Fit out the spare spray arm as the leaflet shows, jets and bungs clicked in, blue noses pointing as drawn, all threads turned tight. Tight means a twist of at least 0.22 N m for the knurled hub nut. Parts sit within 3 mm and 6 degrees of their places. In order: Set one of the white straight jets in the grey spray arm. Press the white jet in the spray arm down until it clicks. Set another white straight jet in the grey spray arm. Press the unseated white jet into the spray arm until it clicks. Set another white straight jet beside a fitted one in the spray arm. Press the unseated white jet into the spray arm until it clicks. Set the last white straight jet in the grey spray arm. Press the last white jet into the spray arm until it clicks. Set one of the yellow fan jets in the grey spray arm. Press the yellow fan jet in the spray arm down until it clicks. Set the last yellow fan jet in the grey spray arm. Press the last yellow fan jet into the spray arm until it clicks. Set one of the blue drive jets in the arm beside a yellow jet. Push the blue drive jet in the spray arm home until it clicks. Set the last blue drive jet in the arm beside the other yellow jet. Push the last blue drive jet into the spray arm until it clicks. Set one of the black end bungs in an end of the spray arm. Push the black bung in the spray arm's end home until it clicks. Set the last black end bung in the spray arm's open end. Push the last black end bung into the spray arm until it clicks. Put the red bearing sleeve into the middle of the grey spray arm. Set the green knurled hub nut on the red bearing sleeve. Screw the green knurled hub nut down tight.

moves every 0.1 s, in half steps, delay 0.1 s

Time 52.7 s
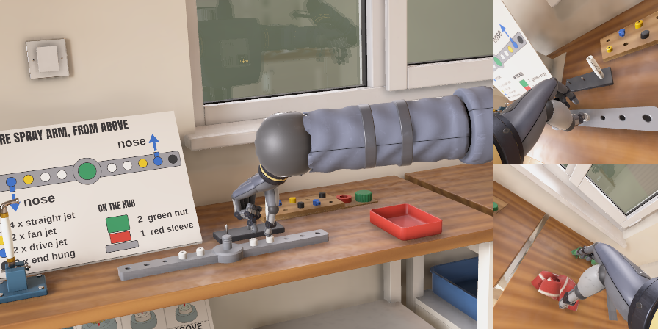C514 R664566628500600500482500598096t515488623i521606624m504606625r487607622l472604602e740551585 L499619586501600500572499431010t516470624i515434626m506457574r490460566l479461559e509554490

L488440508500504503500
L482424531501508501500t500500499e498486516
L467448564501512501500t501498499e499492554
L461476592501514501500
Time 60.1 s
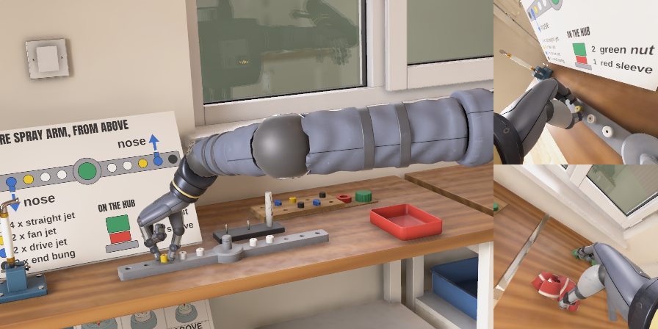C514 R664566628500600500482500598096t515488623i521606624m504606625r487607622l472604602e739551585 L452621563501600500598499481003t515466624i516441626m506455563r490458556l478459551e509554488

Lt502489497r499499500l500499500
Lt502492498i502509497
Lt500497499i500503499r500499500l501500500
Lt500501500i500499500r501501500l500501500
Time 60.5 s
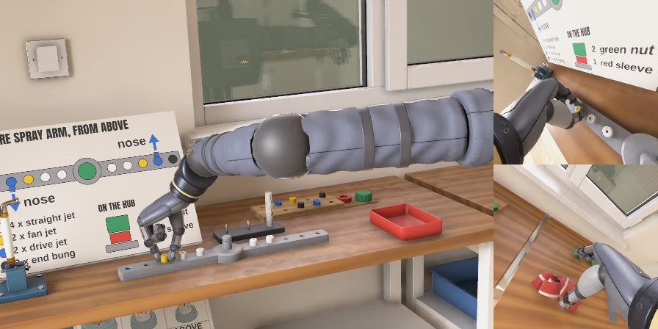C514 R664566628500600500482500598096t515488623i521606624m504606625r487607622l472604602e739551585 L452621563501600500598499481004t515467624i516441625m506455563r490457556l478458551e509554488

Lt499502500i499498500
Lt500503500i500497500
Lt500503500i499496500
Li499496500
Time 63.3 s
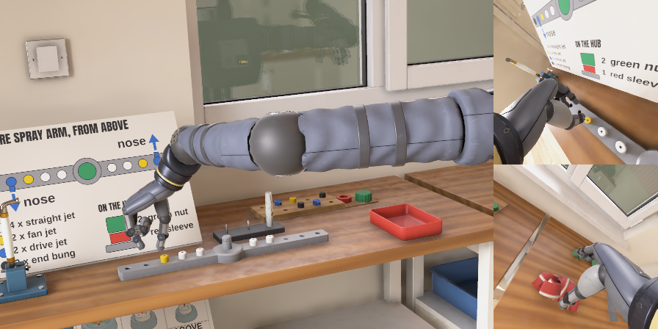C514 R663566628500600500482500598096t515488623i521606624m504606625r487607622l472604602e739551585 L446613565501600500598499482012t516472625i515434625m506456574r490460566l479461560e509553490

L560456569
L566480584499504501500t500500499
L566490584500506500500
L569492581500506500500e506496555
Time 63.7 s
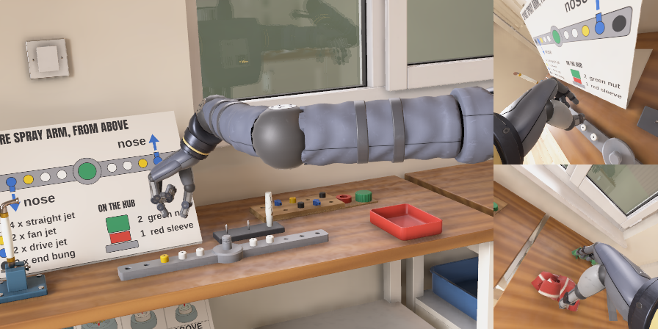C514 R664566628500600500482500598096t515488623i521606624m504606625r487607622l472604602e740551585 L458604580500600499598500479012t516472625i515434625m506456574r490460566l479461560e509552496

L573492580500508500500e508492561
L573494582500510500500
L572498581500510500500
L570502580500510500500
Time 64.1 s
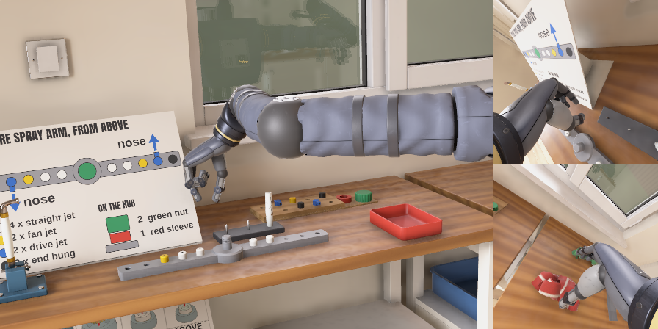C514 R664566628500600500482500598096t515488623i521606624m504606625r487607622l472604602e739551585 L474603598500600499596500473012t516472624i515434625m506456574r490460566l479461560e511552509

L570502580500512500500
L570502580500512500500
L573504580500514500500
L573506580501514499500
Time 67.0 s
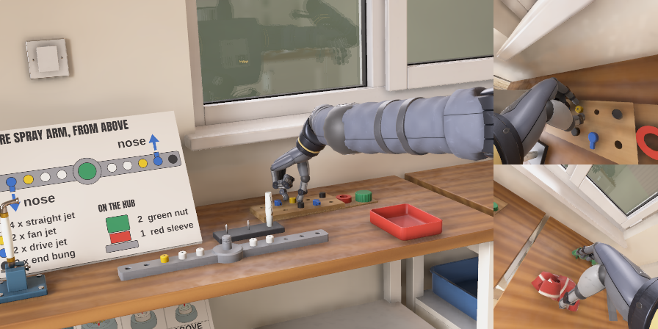C514 R664566628500600500482500598096t515488623i521606624m504606625r487607622l472604602e740551585 L519622650500600500582500443012t516472624i515434625m506456574r490460566l479461560e541563555

Lt499495500i500504500
hold
Li500505500
Lt500496500i500505500
Lt500496500i500505500
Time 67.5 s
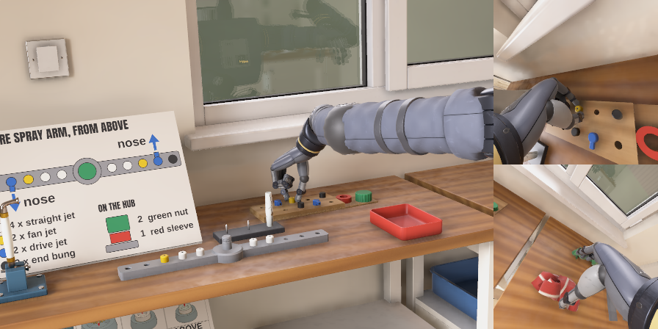C514 R664566628500600500482500598096t515488623i521606624m504606625r487607622l472604602e740551585 L519622650500600500582500443006t515468624i515438625m506456574r490460566l479461560e541563555

Lt500498499i500503499
Lt501494498i501506498m500500498r500500498l500500498
Lt502489496i502510496m500500497r500500497
L500490500m500500497r500500497l501500497
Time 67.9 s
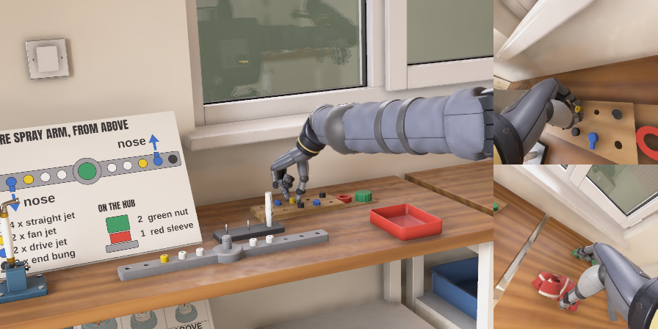C514 R664566628500600500482500598096t515488623i521606624m504606625r487607622l472604602e740551585 L519622650500600500582500443004t515467624i516440626m506456574r490460565l479461559e541562555

L501468499t501488497i502511497m500500497r500500497e493480498
L503442494500502500500m500500497r500500497l501499497e482466490
L505420482500504500500t501489497i501511496m500500497r500500497e467462477
L507422458500508500500m500500497r500500497l500500498e446464458
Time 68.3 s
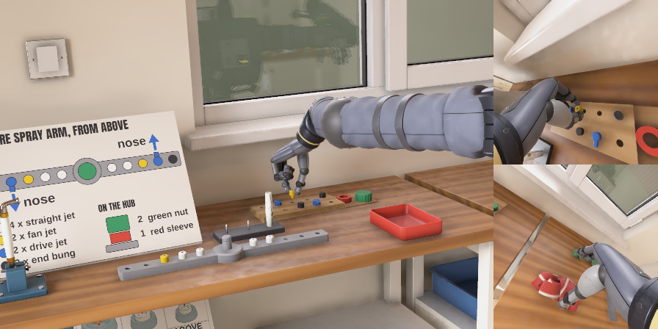C514 R664566628500600500482500598096t515488623i521606624m504606625r487607622l472604602e740551585 L519615649500600500582500443003t515466624i516440626m506456570r490460561l479461556e539559554

L510444427500512500500m500500497r500499497l500500498e427474429
L510470403497514500500e422484409
L503482393499514499500m500500497r499499498l500499498
L497492390499512499500
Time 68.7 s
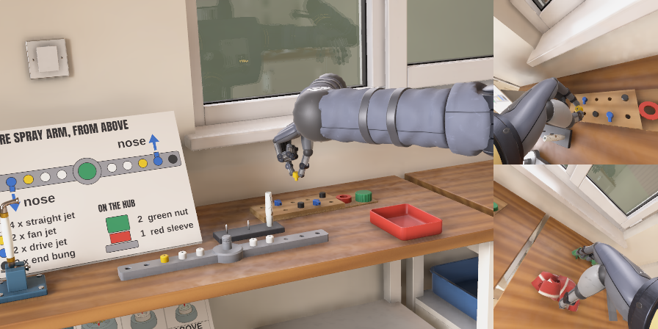C514 R664566628500600500482500598096t515488623i521606624m504606625r487607622l472604602e740551585 L521603635499600500577501436003t515466624i516440625m507456566r491459558l479460553e525552539

L491496392499512499500
L484502394499512499500m500499498r500499499l500499499
L477508395499510499500
L471514400499510499500
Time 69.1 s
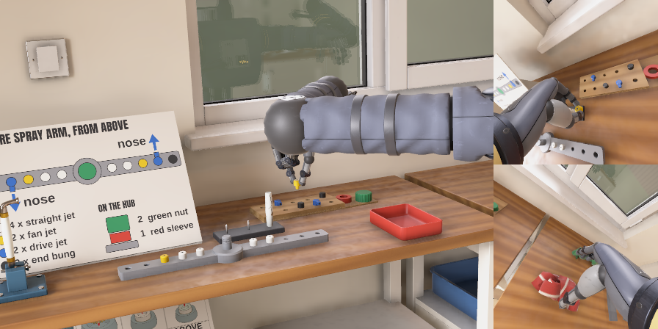C514 R664566628500600500482500598096t515488623i521606624m504606625r487607622l472604602e739551585 L520601612499600500571501430003t515466624i516440625m507455564r490459557l478459552e513553516

L468520409499508499500r500498499
L472524424499506499500
L475526444500506500500
L481526463
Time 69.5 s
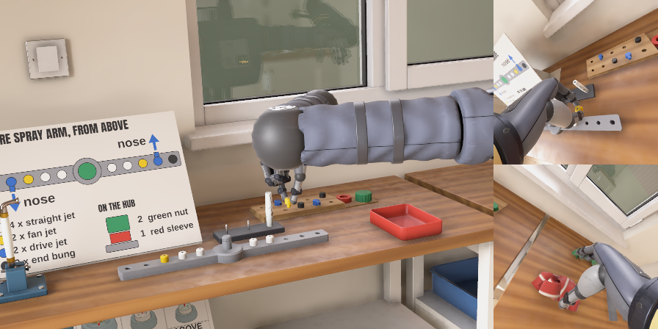C514 R664566628500600500482500598096t515488623i521606624m504606625r487607622l472604602e739551585 L514605592500600500567500426003t515466624i516440625m507455563r490457556l478459551e509552495

L489528483
L496524493
L499516499
L500510500
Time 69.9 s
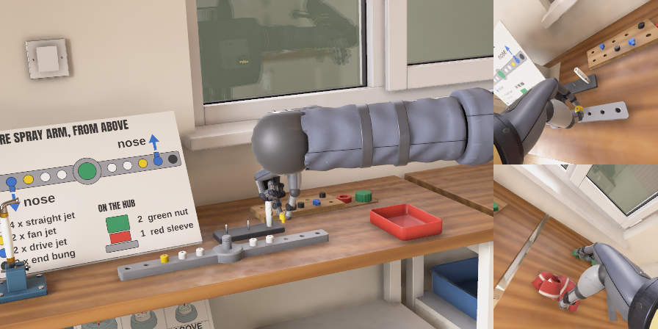C514 R664566628500600500482500598096t515488623i521606624m504606625r487607622l472604602e739551585 L511611586500600500566500424003t515466624i516440625m507455563r490457556l478459551e509553489

hold
L500502500
hold
hold
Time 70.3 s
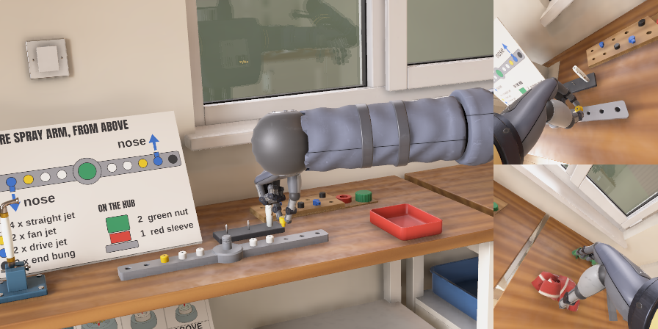C514 R664566628500600500482500598096t515488623i521606624m504606625r487607622l472604602e739551585 L511612586500600500566500425003t515466624i516440625m507455563r490457556l478459551e509553489

hold
L503514500
L507530499499500499500
L506532497
L501528499
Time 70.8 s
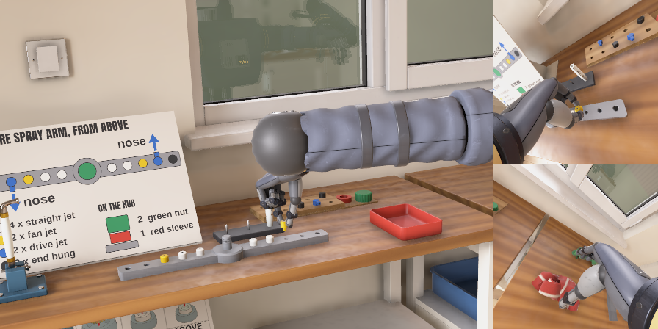C514 R664566628500600500482500598096t515488623i521606624m504606625r487607622l472604602e739551585 L512616586500600500566500424003t515466624i516440625m507455563r490457556l478459551e509553490

L500522500
L501518499
L501510499
L500504500
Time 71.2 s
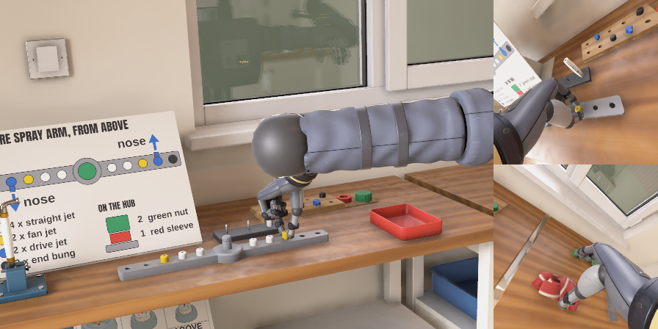C514 R664566628500600500482500598096t515488623i521606624m504606625r487607622l472604602e739551585 L512621586500600500566499425003t515466624i516440625m507455563r490457556l478459551e509554490

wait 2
Lt501494499i501505499
Lt499500500i500500501
Lt500501500i500499500
Lt500503499i499498499
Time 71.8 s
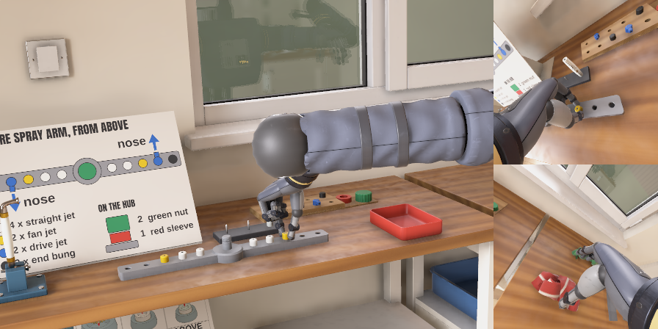C514 R664566628500600500482500598096t515488623i521606624m504606625r487607622l472604602e739551585 L512621586500600500566500425005t515467625i516439626m507455563r490457556l478459551e509554490

Lt500504500i499497499
Li500497500
Li500497500
hold
L500490500m500500502r500501502l500501501
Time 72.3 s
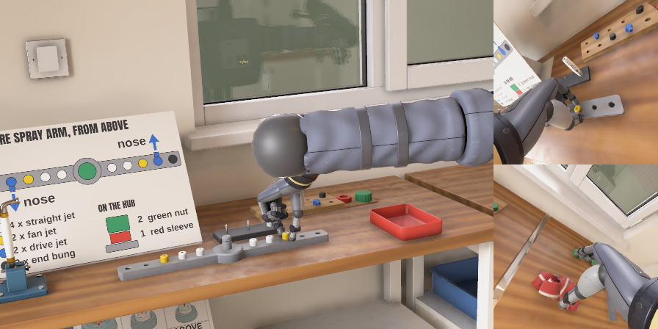C514 R664566628500600500482500598096t515488623i521606624m504606625r487607622l472604602e739551585 L512621586500600500566499425011t514471624i515436625m507455563r490457556l478459551e509554490

L500476500m500502507r500504504l501503503
L496472504m500501507r500501505l501502505
L490482510m500502505r500501503e497490506
L483494514m500501504r500499504l500500502
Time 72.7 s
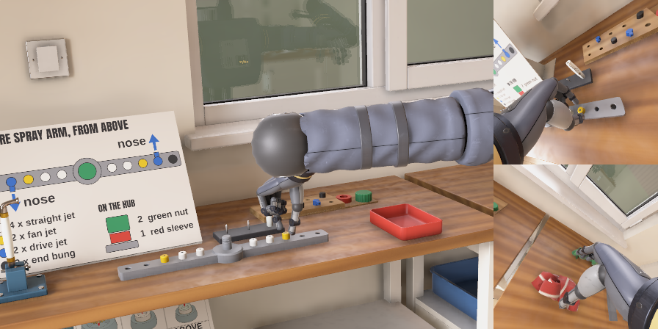C514 R664566628500600500482500598096t515488623i521606624m504606625r487607622l472604602e739551585 L512618586500600500566500425011t514471625i515435625m507456568r490459559l479461554e509554490

L480498516r500500503l500500502
L486504511r500499503
L494506506m499499502r500500502l500500502
L497510500
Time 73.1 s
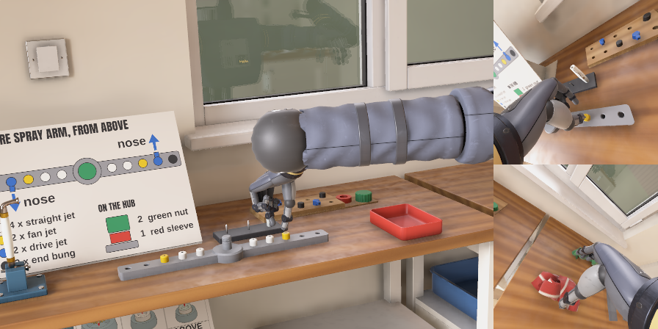C514 R664566628500600500482500598096t515488623i521606624m504606625r487607622l472604602e740551585 L508617589501600500566499424010t514471625i515435625m507458572r490459563l478461557e509553492

L499514499r500501501l500500502
L499518499r500501501
L497528497m500500501
L496536496t501501500
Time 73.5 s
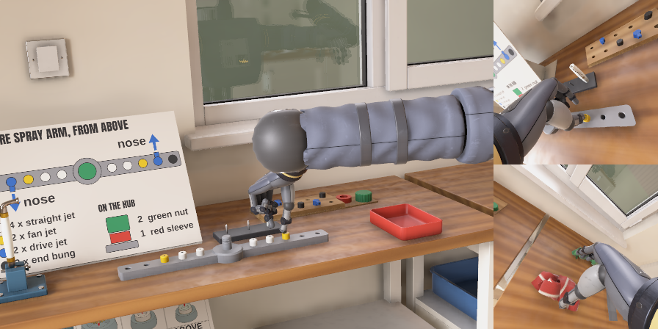C514 R664566628500600500482500598096t515488623i521606624m504606625r487607622l472604602e740551585 L508618589500600500566500425010t514471624i515435625m506457573r490459565l478461559e509553493

L494540494r500500501
L493542496
L492542497t501502501
Lt501503502
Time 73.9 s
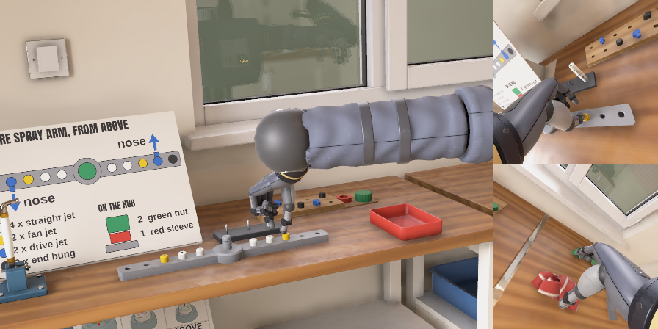C514 R665566627500600500482500598096t515488623i521606624m504606625r487607622l472604602e740551585 L508619589501600501565500424010t515470623i515435625m506457574r490460566l478461560e509553493

L493542496497500503500
hold
Lt501503502
L494532497
L494512497t501504502
L496482498
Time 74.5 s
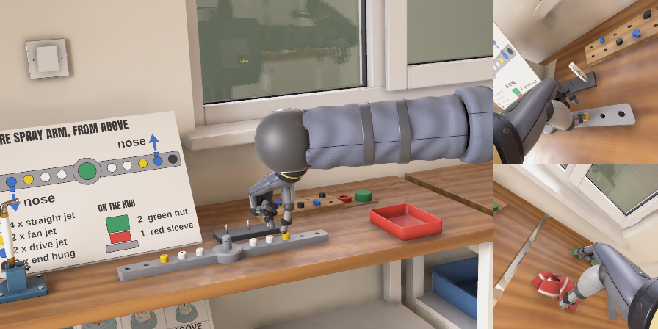C514 R665566627500600500482500598096t515488623i521606624m504606625r487607622l472604602e740551585 L508619589501600500565499424009t515470624i515435625m506457574r490460566l478461560e509553493

L504442502500502503500t500505502
L526428519501506501500t499505500i499496500
L554452545501514501500t499503499
L559480574500518500500t499501498
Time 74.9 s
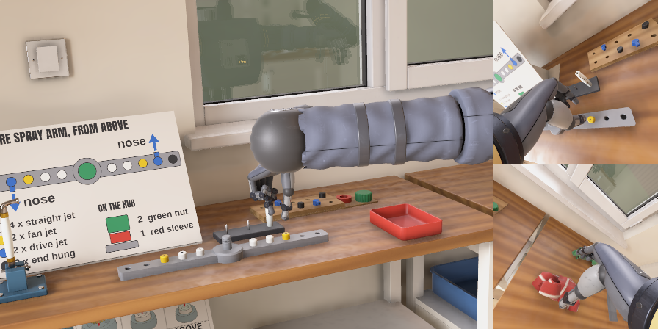C514 R663566628500600500482500598096t515488623i521606624m504606625r487607622l472604602e739551585 L509609590500600499564499423015t516475626i515434625m506457574r490460566l478461560e509552493

L543494592500520500500
L526498600500518500500e516498587
L510500601500516500500
L497500602501516501500
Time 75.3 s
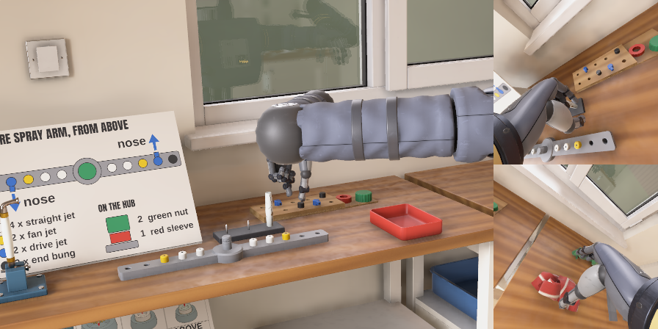C514 R663566628500600500482500598096t515488623i521606624m504606625r487607622l472604602e740551585 L519607609500600499552499415018t515476624i515431625m506457574r490460566l478461560e512553510

L486504602503516500500
L476506597501514499500
L472508587500510500500
L474508571501508501500
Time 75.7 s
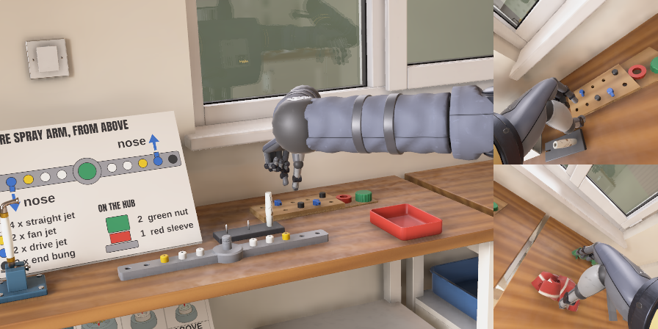C514 R664566628500600500482500598096t515488623i521606624m504606625r487607622l472604602e740551585 L516607631501600499542499409018t515476624i515431625m506457574r490460566l478461560e519554529

L476510556501506501500
L481512538
L487518518501502501500
L494520506
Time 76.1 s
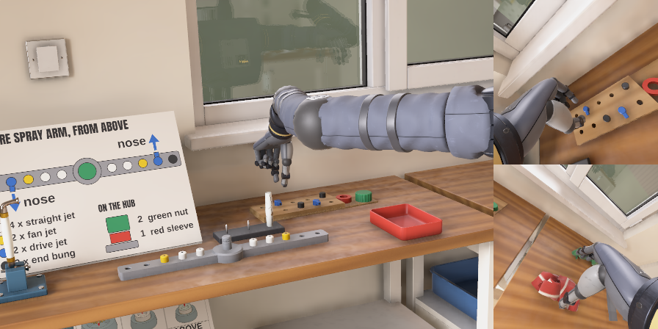C514 R664566628500600500482500598096t515488623i521606624m504606625r487607622l472604602e740551585 L511609644500600499538498407018t515476624i515431625m506457574r490460566l478461560e528557542

L497516500
L500508500
L500504500
hold
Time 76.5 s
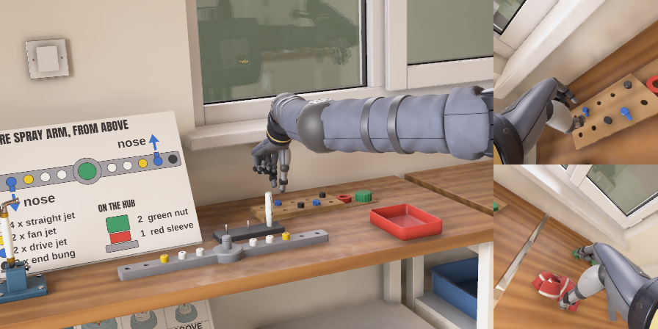C514 R664566628500600500482500598096t515488623i521606624m504606625r487607622l472604602e740551585 L510613645500600499537499407018t515476624i515431625m506457574r490460566l478461560e529558543

hold
hold
L499514499501498499500
L499528499503496500500e499506499
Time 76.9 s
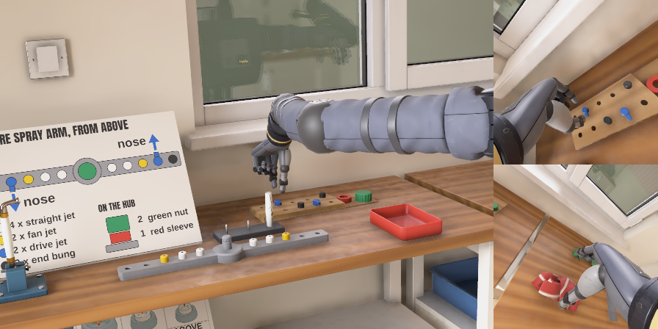C514 R664566628500600500482500598096t515488623i521606624m504606625r487607622l472604602e740551585 L510613645500600499537499407018t515476624i515431625m506457574r490460566l478461560e529558543

L499532499
L500528500500498500500
L501526499
L500520500
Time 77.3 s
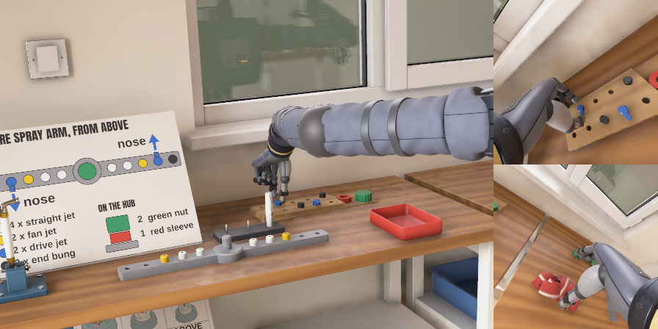C514 R664566628500600500482500598096t515488623i521606624m504606625r487607622l472604602e740551585 L510620645500600500539500408018t515476624i515431625m506457574r490460566l478461560e529560543

hold
hold
hold
Lt500496500i500504500
L500500500
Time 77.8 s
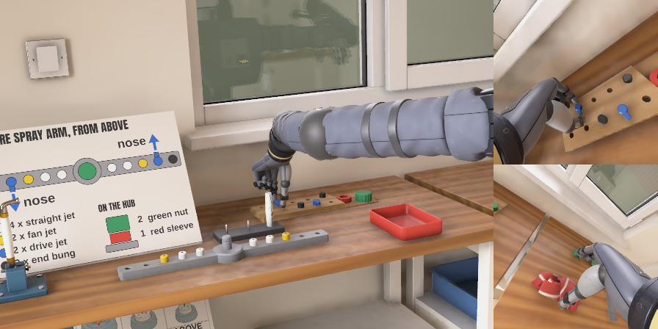C514 R664566628500600500482500598096t515488623i521606624m504606625r487607622l472604602e740551585 L510622645500600500539500408017t515476624i515431625m506457574r490460566l478461560e529562544

Lt500496500i500504500
Lt500497500i500504500
Lt500497500i500504500
Lt500499500i500502500
Lt500495499i501506498m500500498r500500498l501500498
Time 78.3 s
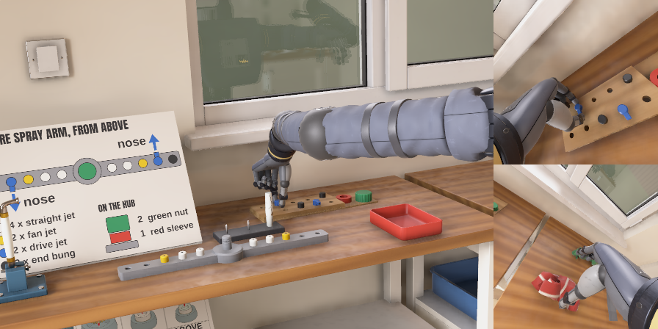C514 R664566628500600500482500598096t515488623i521606624m504606625r487607622l472604602e740551585 L510622645500600500539500408011t515472624i515435626m506457574r490460566l478461560e530562544

Lt501490498i502510497m500500497r500500497
L501488499t501490497m500500497l501499497
L501466499t501488497i501510497m500500497r500500497
L495440491m500500497r500500497l501500497
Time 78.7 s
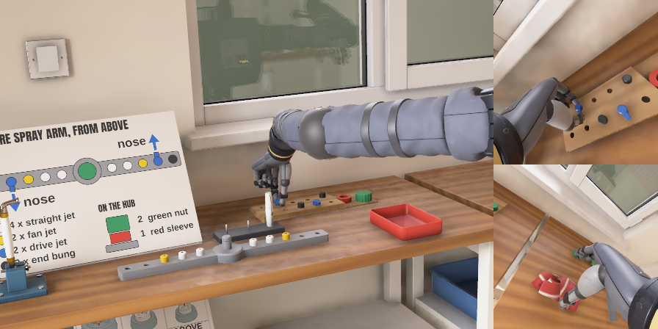C514 R664566628500600500482500598096t515488623i521606624m504606625r487607622l472604602e740551585 L510620645500600500539500408010t515471624i516436625m506457571r490460563l479460557e529561543

L485422478m500500497l500500498
L467428457m500500497r500500497l500500498
L451452431500502500500e451472431
L439472415m500500497r499500497l500499498
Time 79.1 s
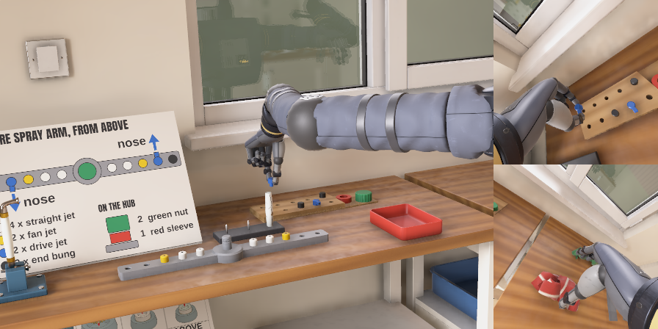C514 R664566628500600500482500598096t515488623i521606624m504606625r487607622l472604602e740551585 L505606638500600500539500408010t515471624i515436625m506457567r491460560l479460554e524556537

L434482411
L434486411500502497500m500500497r500499498l500499498
L434492411
L433494412
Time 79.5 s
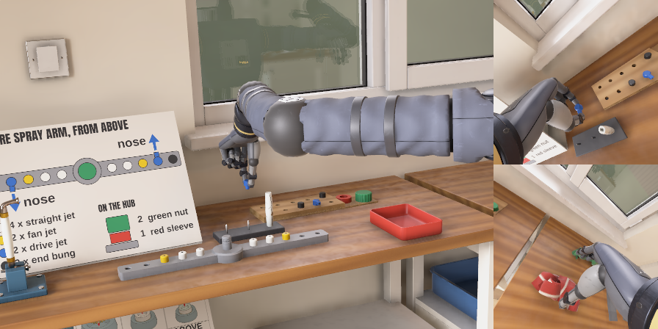C514 R664566628500600500482500598096t515488623i521606624m504606625r487607622l472604602e739551585 L491602618500600501538501408010t515471624i515436625m506457564r490459557l478459552e514553518

L431496413m500498499r499499499l500499499
L433500412500502500500
L433502412
L431504413r500498499
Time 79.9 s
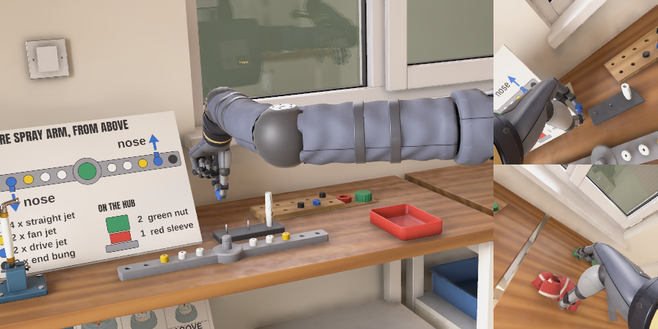C514 R664566628500600500482500598096t515488623i521606624m504606625r487607622l472604602e739551585 L477601598500600501537501407011t515471624i515436625m506455563r490458556l478458551e510553502

L429506413e497490448
L430508415
L431512413499502499500
L431516416
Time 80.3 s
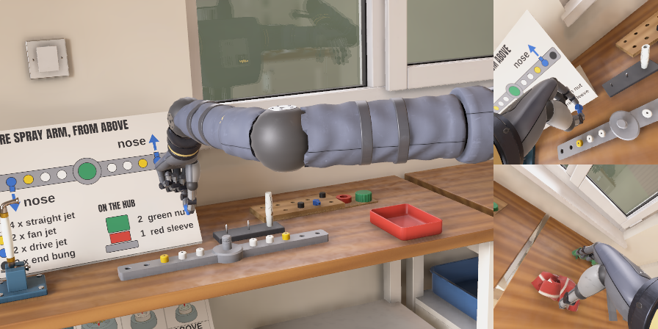C514 R664566628500600500482500598096t515488623i521606624m504606625r487607622l472604602e740550585 L461603579500600501537501407011t515471624i515436625m506455562r490457556l478458551e509551489

L434518422
L444520432
L455520444
L467522460
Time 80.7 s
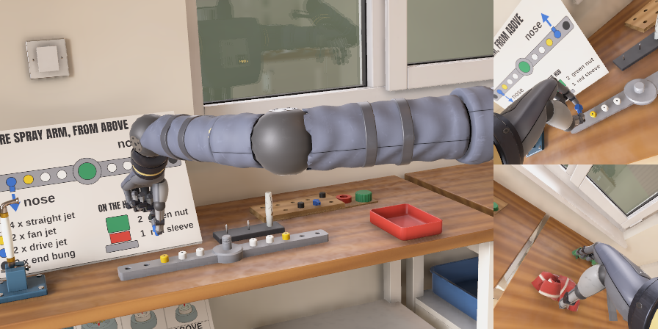C514 R664566628500600500482500598096t515488623i521606624m504606625r487607622l472604602e740551585 L448607563501600500536500407011t515471624i515436625m506455562r490457556l478458551e510551484

L482526478
L492524491
L497518497
L500512500
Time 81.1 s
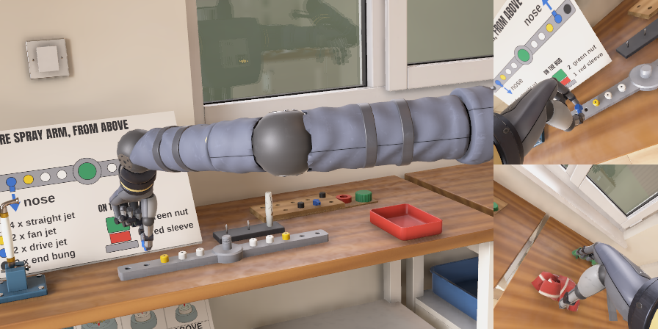C514 R664566628500600500482500598096t515488623i521606624m504606625r487607622l472604602e740551585 L444612558501600500536500407011t515471624i515436625m506455562r490457556l478458551e510552484

hold
hold
hold
L498514504500500503500
L496528507
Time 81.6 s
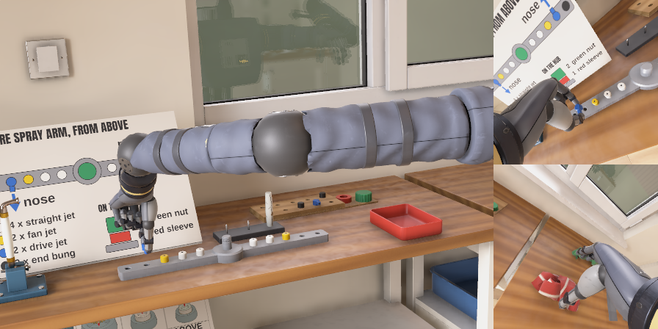C514 R664566628500600500482500598096t515488623i521606624m504606625r487607622l472604602e740551585 L444613558501600500536500407011t515471624i515436625m506455562r490457556l478458551e510552484

L497530506
L498526504500498500500
L500522500
L500516500
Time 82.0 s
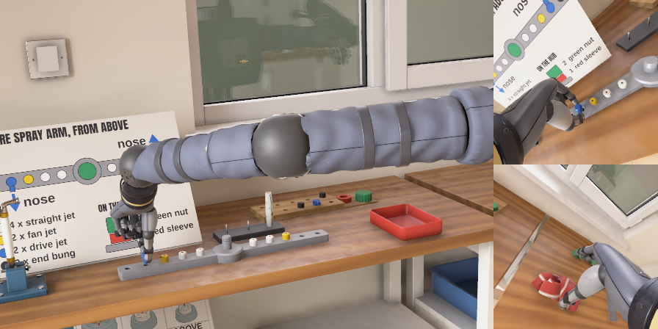C514 R664566628500600500482500598096t515488623i521606624m504606625r487607622l472604602e740551585 L443619559500600500537500407011t515471624i515436625m506455562r490457556l478458551e509554487

L500510500
hold
hold
L500502500500498500500
